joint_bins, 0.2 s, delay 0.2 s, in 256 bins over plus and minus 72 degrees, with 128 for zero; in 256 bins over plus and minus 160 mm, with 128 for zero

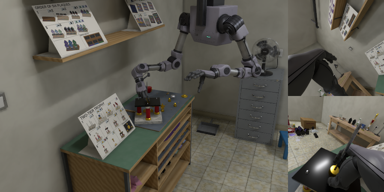R joints 11 8 87 48 -89 -50, 443 -193 184, -25 17 -95, 54 84 1, 45, tips 15 16 124, 23 76 125, 5 76 125, -11 40 62, -27 38 56. L joints -30 12 136 0 -20 0, 420 286 427, 76 4 -65, -65 20 -73, 96, tips 15 12 123, 26 -105 124, 5 -106 125, -16 -106 122, -40 -102 103. Torso joints 681. Base. Camera 1421 1389 975, -48 -79 -38, -85 53 -4

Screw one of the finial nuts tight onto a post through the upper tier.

128 129 133 129 125 132 114 128 128 128 128 128 128 128 127 128 128 128 128 128 128 128 128 128 128 128 128 128 255 128 128 128 128 128 128 128 128 128 128 128 128 128 128 128 128 128 128 128
